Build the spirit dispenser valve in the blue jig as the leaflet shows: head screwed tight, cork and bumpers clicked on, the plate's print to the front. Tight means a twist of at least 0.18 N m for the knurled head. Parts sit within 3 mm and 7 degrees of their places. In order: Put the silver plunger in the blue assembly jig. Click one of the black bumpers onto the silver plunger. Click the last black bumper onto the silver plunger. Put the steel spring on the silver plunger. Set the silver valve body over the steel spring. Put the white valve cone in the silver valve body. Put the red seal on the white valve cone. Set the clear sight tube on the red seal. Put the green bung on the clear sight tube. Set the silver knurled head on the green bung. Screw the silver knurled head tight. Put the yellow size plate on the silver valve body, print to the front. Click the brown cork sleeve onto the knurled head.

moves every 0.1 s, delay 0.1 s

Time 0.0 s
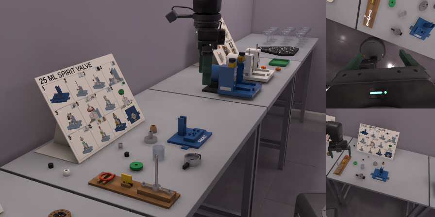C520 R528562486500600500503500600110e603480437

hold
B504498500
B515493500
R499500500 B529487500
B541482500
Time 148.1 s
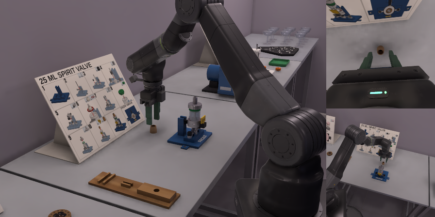C520 R492631580500600500546500589048e526517513

hold
hold
hold
R502498499
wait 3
R501507499
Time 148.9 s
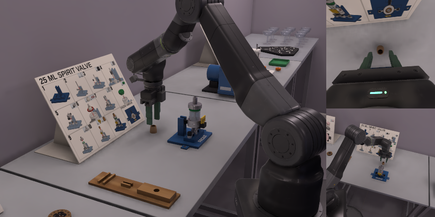C520 R492630580500600500546500589048e526517513

R501514498
R501518498
R501517499
R501513499
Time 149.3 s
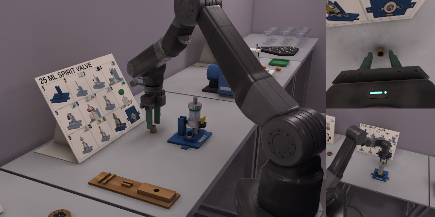C520 R492636580500600500546500589048e525519514

R501507499
R501503499
hold
hold
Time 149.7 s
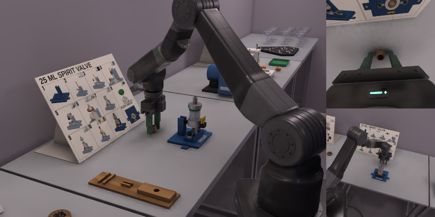C520 R492640580500600500546500589048e524521516

R501498499500500500460
R501498499500500500460
R501499499500500500460
hold
R500499499500500500471
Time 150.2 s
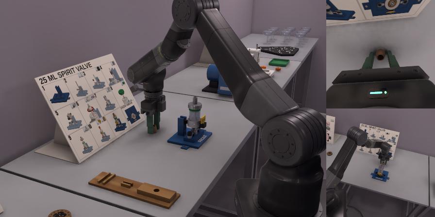C520 R493640580500600500546500589026e524521516

hold
hold
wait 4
R501495500
R503489499
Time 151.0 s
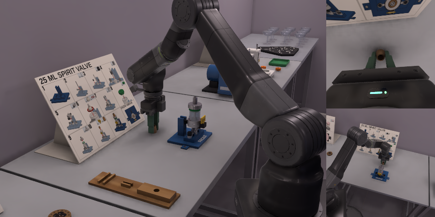C520 R492640580500600500546500589025e524521516

R509477496
R516467492
R524461489
R530461486
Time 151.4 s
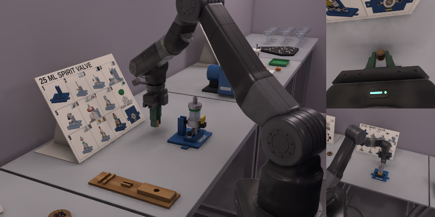C520 R496631579500600500546500589025e528515512

R532461485
R532462485
R532462485
R532462485
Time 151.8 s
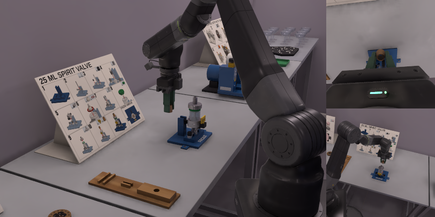C520 R510613572500600500546500589025e542499501

R532462485
R531463486
R527469487
R523477489
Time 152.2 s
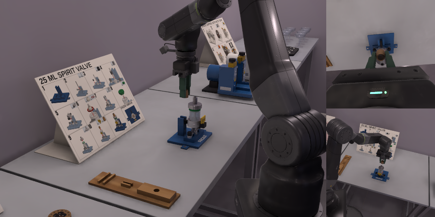C520 R524597566500600500546500589025e553490490

R517492492
R510505495
R504510497
R501507499
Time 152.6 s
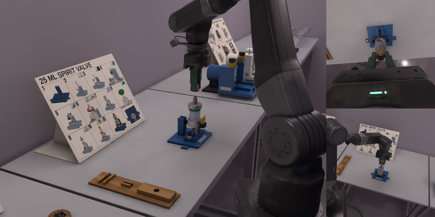C520 R530594563500600500546500589025e555488488

R501504499
R500502499
hold
hold
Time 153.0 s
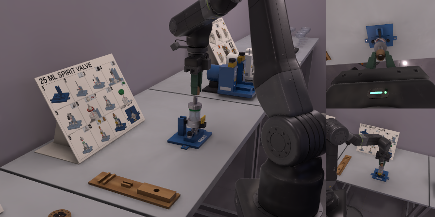C520 R530597563500600500546500589025e555489488

hold
hold
hold
R500500499
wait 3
R500503499
R499506498
R499508498
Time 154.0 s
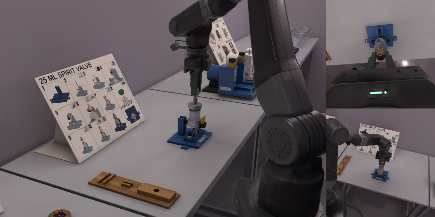C520 R530597563500600500546500589025e555489489

R500508499
R501510500
R500512499
R500511499
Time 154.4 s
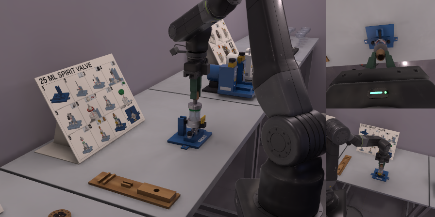C520 R530602563500600500546500589025e553490491

R500508499
R500506499
R500504499
hold
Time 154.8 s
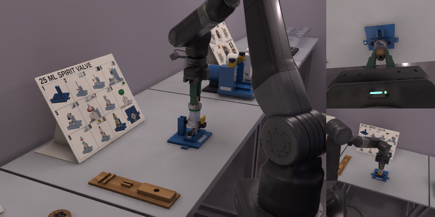C520 R530605563500600500546500589025e552491492

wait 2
R500499498
R500496498
R500495498
hold
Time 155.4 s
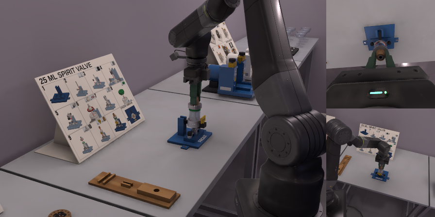C520 R530605563500600500546499589025e553491492

hold
hold
hold
R500501499
R500503499500500501515
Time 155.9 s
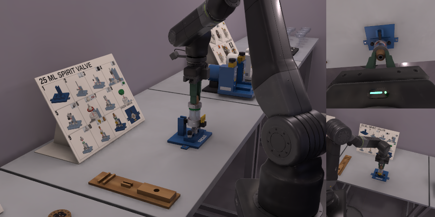C520 R530605563501600500546499589025e553491492

R500502499500500501511
hold
hold
hold
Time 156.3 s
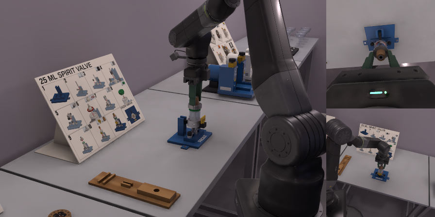C520 R529606563500600500546500589037e553491492

hold
hold
hold
R501483499
R501467499
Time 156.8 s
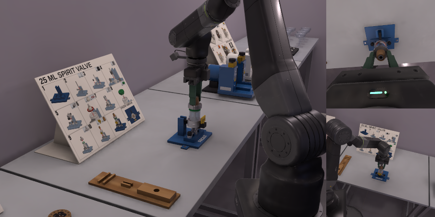C520 R530605563500600500546500589036e553491492

R501457498
R500457499
R500461499
R500468499
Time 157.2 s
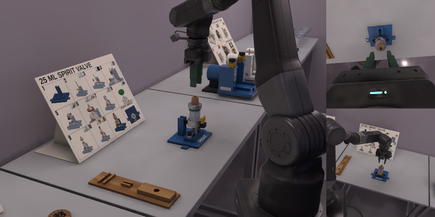C520 R530587563500600501546500589036e557487485

R500475499
R500482499
R500488499
R500492499
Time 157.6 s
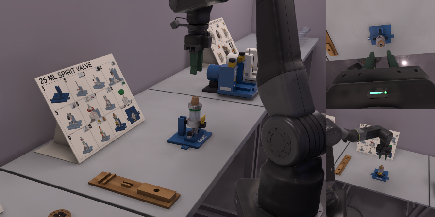C520 R530577563500600500546500589036e559485481

R500495499
R500497499
hold
hold
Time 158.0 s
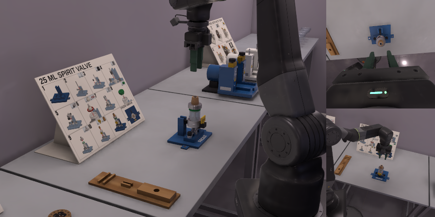C520 R530576563500600500546500589036e559485481

hold
hold
hold
hold
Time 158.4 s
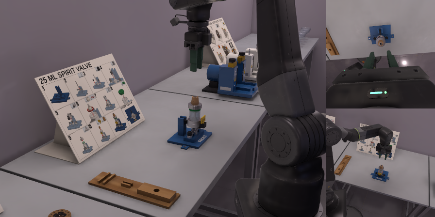C520 R530576563500600500546500589036e559485481

hold
hold
hold
hold
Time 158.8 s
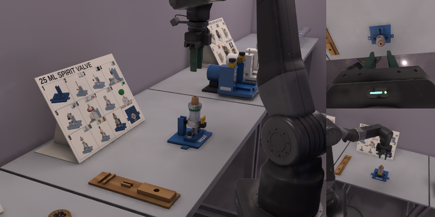C520 R530576563500600500546500589036e559485481

done
